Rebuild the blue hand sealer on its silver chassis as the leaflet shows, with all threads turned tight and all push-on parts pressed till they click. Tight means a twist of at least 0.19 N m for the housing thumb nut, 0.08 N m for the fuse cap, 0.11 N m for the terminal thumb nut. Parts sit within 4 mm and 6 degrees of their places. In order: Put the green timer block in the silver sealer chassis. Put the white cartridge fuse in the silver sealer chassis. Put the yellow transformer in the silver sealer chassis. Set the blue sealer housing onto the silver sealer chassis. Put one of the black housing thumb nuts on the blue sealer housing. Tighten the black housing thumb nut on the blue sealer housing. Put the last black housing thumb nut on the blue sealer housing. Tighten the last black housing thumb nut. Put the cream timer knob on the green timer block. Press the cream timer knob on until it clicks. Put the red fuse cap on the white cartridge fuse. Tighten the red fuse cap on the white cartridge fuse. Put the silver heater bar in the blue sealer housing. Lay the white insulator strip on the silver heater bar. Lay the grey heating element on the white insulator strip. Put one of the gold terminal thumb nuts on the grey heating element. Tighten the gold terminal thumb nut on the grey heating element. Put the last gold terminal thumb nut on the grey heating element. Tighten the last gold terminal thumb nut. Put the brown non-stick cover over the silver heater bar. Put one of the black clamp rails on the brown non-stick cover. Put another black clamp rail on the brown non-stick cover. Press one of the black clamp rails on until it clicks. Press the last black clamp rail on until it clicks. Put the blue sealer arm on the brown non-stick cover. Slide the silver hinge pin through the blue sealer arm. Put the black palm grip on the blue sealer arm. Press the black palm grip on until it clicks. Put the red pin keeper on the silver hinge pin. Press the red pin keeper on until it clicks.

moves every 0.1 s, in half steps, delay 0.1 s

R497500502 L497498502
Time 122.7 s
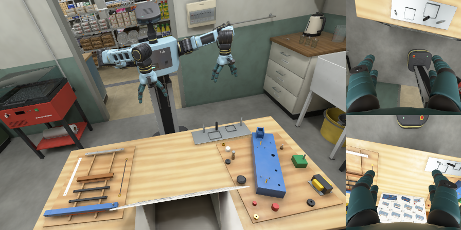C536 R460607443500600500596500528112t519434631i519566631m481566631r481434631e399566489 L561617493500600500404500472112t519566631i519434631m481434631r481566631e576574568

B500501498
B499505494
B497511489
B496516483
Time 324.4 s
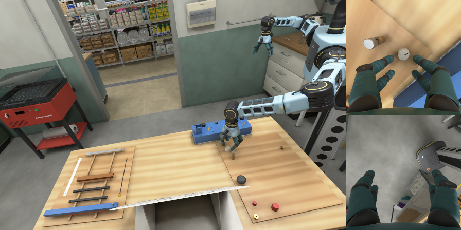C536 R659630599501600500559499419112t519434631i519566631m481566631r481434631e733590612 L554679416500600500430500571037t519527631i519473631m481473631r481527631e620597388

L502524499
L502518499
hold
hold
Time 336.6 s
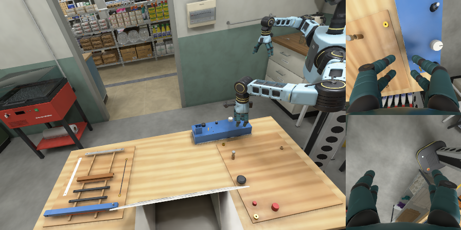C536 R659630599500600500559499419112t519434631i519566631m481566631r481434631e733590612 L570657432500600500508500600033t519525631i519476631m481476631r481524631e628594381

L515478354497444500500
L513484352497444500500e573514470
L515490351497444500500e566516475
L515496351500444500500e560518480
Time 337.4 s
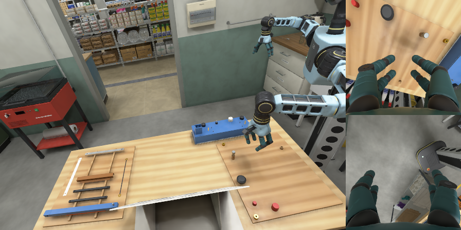C536 R659630599500600500559499419112t519434631i519566631m481566631r481434631e733590612 L574653386500600501450499587033t519525631i519476631m481476631r481525631e650597372

L514544372497452500500
L513552378498454501500e507506500
L512558386497458502500e496508501
L511560392497460502500
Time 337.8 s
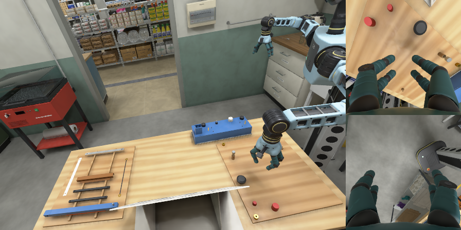C536 R659630599500600500559499419112t519434631i519566631m481566631r481434631e733590612 L576659366501600501429500570033t519525631i519476631m481476631r481525631e652597371

L510558397496462501500
L510556400497462500500
L508550411497466500500
L508542424497472502500
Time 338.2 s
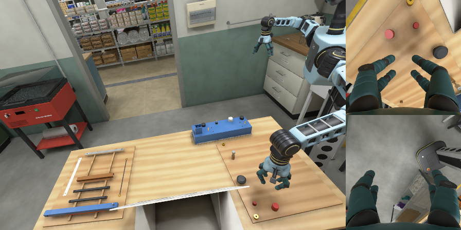C536 R659630599500600500559499419112t519434631i519566631m481566631r481434631e733590612 L578669350501600501416500554033t519525631i519476631m481476631r481525631e649598372

L505530444497480502500
L504520459497486502500
hold
hold
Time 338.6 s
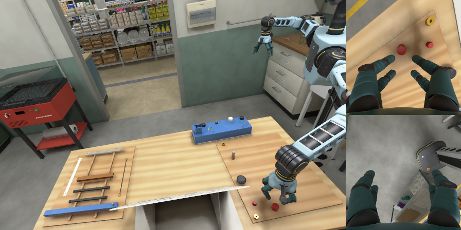C536 R659630599501600500559499419112t519434631i519566631m481566631r481434631e733590612 L579675340500600501409500542033t519525631i519476631m481476631r481525631e644598373

L502500496
hold
hold
hold
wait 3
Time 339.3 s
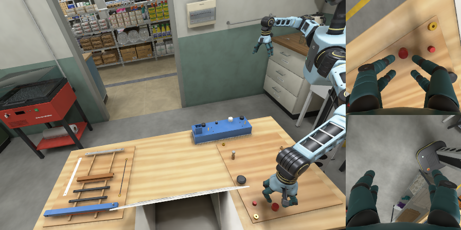C536 R659630599501600500559499419112t519434631i519566631m481566631r481434631e733590612 L579675338500600500409500541033t519525631i519476631m481476631r481525631e643598374

L502498503
hold
hold
L503498500
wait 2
L503502500
L504508499500498500500
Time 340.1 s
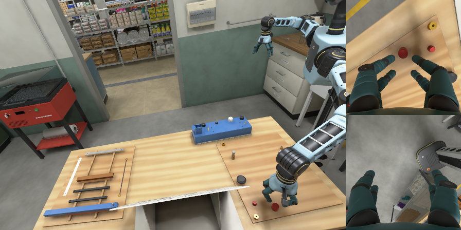C536 R659630599501600500559499419112t519434631i519566631m481566631r481434631e733590612 L579675338500600500409500541033t519525631i519476631m481476631r481525631e643598374

L504518499
L502526499
L502530499
L502530499
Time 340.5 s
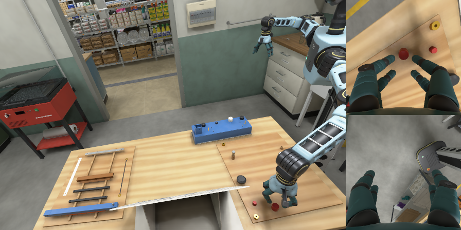C536 R659630599501600500559499419112t519434631i519566631m481566631r481434631e733590612 L579678338500600500408500540033t519525631i519476631m481476631r481525631e642598374

L503524500
L503518500
hold
hold
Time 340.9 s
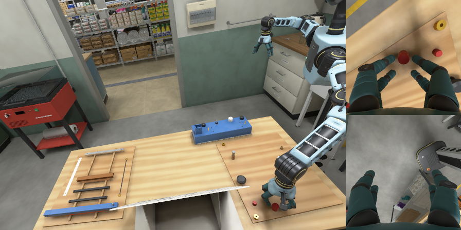C536 R659630599501600500559499419112t519434631i519566631m481566631r481434631e733590612 L579682338500600500408500540033t519525631i519476631m481476631r481525631e639598375

hold
hold
Lt500495500i500506500m500505500r500495500
hold
Lt500495500r500495500
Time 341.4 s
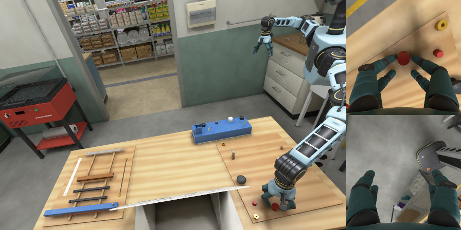C536 R659630599501600500559499419112t519434631i519566631m481566631r481434631e733590612 L579683338500600500408500540031t519524631i519476631m481476631r481524631e639598375

Lt500495500i500506500m500505500r500495500
Lt500495500i500506500m500505500r500495500
Lt500501500i500501500r500495500
Lt500501500m500505500r500495500
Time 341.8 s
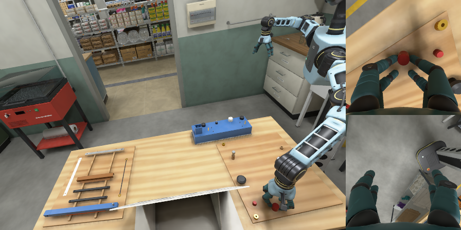C536 R659630599501600500559499419112t519434631i519566631m481566631r481434631e733590612 L579683338500600500408500540021t519518631i519482632m481482631r481517631e639598375

Lm500505500r500495500
Lr500495500
Lm500505500r500495500
Lm500505500r500495500
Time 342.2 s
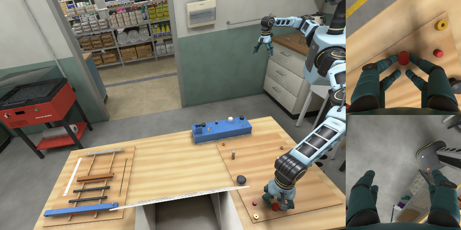C536 R659630599501600500559499419112t519434631i519566631m481566631r481434631e733590612 L579683338500600500408500540022t519520631i519482632m481488631r481512631e639598375

Lr500495500
Lm500505500r500495500
Lt500497499i500505498m500503499r500497498
Lt500491497i500514495m500511495r500489494
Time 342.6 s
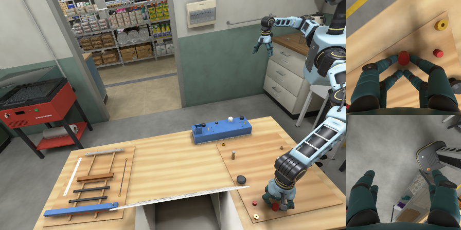C536 R659630599501600500559499419112t519434631i519566631m481566631r481434631e733590612 L579683338500600500408500540022t519520631i519482632m481492631r481507631e639598375

Lt500486495i500522491m500518490r500482490
L503494500t500485494i500523490m500520488r500480488
L503486500t500485494e505494496
L501476502e512490496
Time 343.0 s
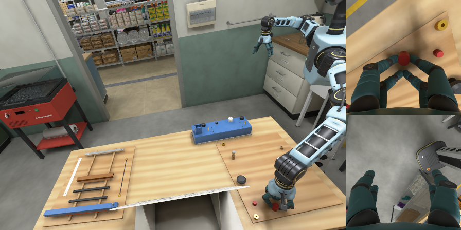C536 R659630599501600500559499419112t519434631i519566631m481566631r481434631e733590612 L579683338500600500408500540018t519518631i519484631m481494630r481505630e639598375

L499464506i500523490
L498448517500498500500
L495432529500494500500
L489416546500492500500
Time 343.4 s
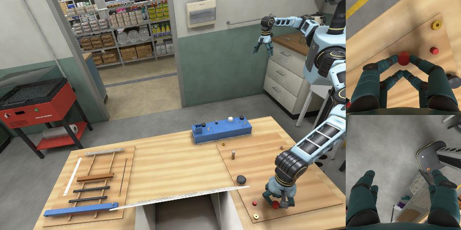C536 R659630599501600500559499419112t519434631i519566631m481566631r481434631e733590612 L579678339500600500408500540018t519517630i519484631m481494630r481505630e641597374

L486406561500490500500
L479406578500486500500
L474410595500484500500
L469424611500480500500
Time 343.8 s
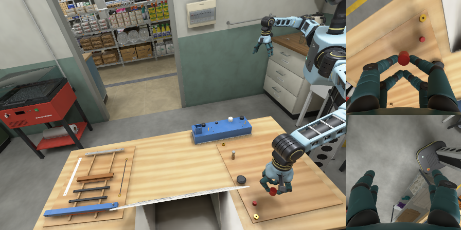C536 R659630599501600500559499419112t519434631i519566631m481566631r481434631e733590612 L576665347500600500406500535018t519517630i519484631m481494630r481505630e647595372

L466440621502480499500
L463460633502478499500
L462476639502478499500
L460488646502476499500
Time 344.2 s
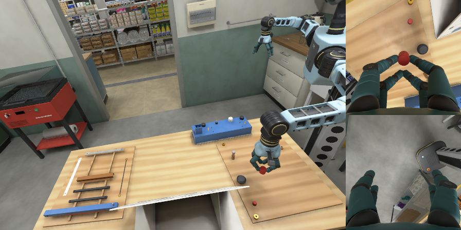C536 R659630599501600500559499419112t519434631i519566631m481566631r481434631e733590612 L571655365500600499403500525018t519517630i519484631m481494630r481505630e647594372

L460494646503476500500
L459498649503474500500
L459498649501476502500
L459498649500476500500
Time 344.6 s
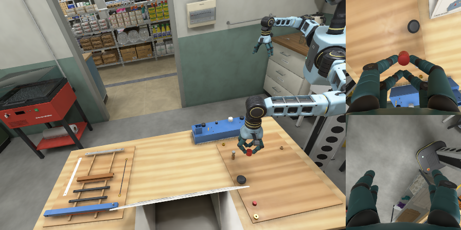C536 R659630599501600500559499419112t519434631i519566631m481566631r481434631e733590612 L564654387500600499401500512018t519517630i519484631m481494630r481505630e639594375

L458498647500476500500
L458498647503476500500
Re500502500 L458498647503474500500e419494561
L460500646501476502500
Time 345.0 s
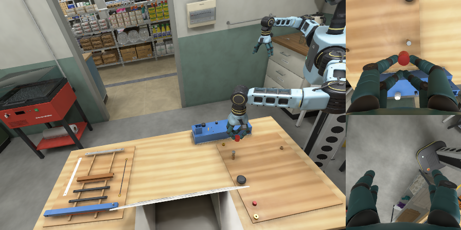C536 R659630599501600500559499419112t519434631i519566631m481566631r481434631e733590612 L557654410500600499400500499018t519517630i519484631m481494630r481505630e628594382

L460502643501476502500
L462508639501476502500
L463514633501478502500
L466522624501478502500
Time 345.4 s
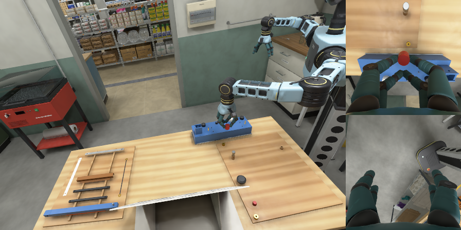C536 R659630599500600500559500419112t519434631i519566631m481566631r481434631e733590612 L550654432500600500401500486018t519517630i519484631m481494630r481505630e615593393

L468528614501482502500
L474530598501484502500
L479528578501486502500
L483522558
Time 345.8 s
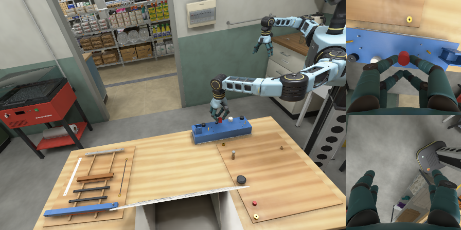C536 R659630599501600500559499419112t519434631i519566631m481566631r481434631e733590612 L544658451501600500403500475018t519517630i519484631m481494630r481505630e606594406

L490516540501494502500
hold
L500504510
hold
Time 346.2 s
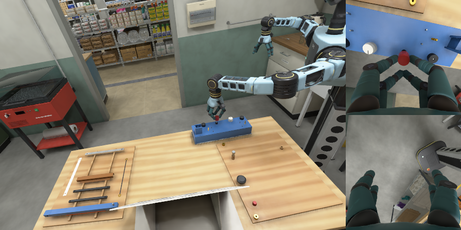C536 R659630599500600500559499419112t519434631i519566631m481566631r481434631e733590612 L542661459500600500404500471018t519517630i519484631m481494630r481505630e603596413

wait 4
L500500497
hold
hold
hold
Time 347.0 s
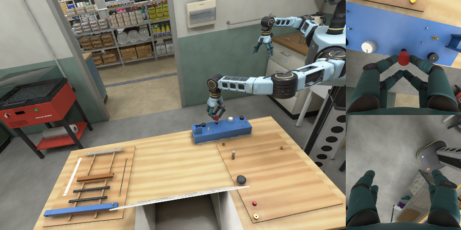C536 R659630599501600500559499419112t519434631i519566631m481566631r481434631e733590612 L542662459500600500404500471018t519517630i519484631m481494630r481505630e603596413

L502500499
L502502499
L503508498
L503514498
L503518498
L502520499
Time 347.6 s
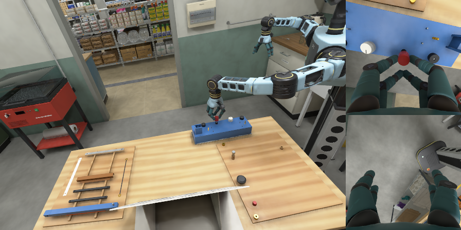C536 R659630599501600500559499419112t519434631i519566631m481566631r481434631e733590612 L542663459500600500404500471018t519517630i519484631m481494630r481505630e603597413

L502520499
L502520499
L502516499
L502510499
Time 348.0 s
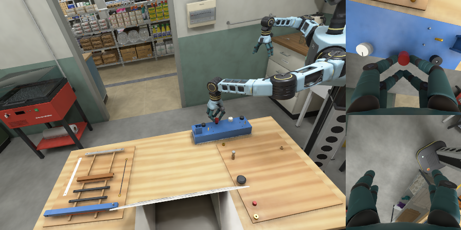C536 R659630599500600500559499419112t519434631i519566631m481566631r481434631e733590612 L542666459500600500404500471018t519517630i519484631m481494630r481505630e603598414

L502506499
Lt500486495i500524489
hold
hold
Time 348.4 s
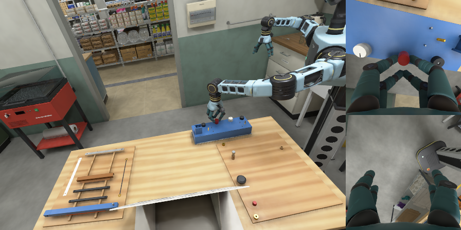C536 R659630599500600500559499419112t519434631i519566631m481566631r481434631e733590612 L542668459500600500404500471018t519517630i519484631m481494630r481505630e603598414

hold
L509498498501546502500
L516498498501592502500
L522498496500632500500
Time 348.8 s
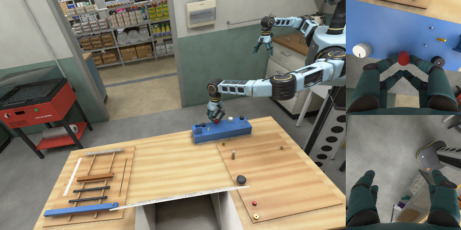C536 R659630599501600500559499419112t519434631i519566631m481566631r481434631e733590612 L542668459500600500403500474018t519517630i519484631m481494630r481505630e603598414

L524498492500648500500
L523498488500654500500e505494484
L521498484500656500500e507492482
L517498480500656500500
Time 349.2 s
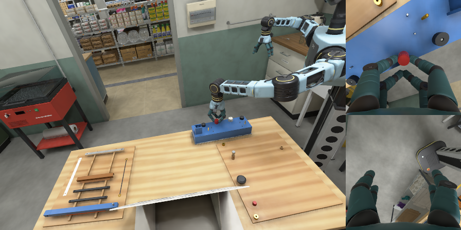C536 R659630599501600500559499419112t519434631i519566631m481566631r481434631e733590612 L545668458500600500411500545018t519517630i519484631m481494630r481505630e604598411

L513498478500656500500
L509498476500656500500
L504498475500656500500
L499498476500658500500
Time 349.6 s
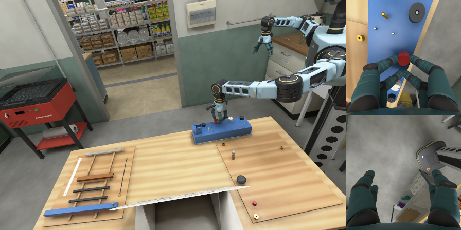C536 R659630599500600500559499419112t519434631i519566631m481566631r481434631e733590612 L547668455500600500473500596018t519517631i519484631m481494630r481505630e605598408

L494498475500656500500
L489498478500656500500
L486498481500656500500
L484498485500656500500e496496508
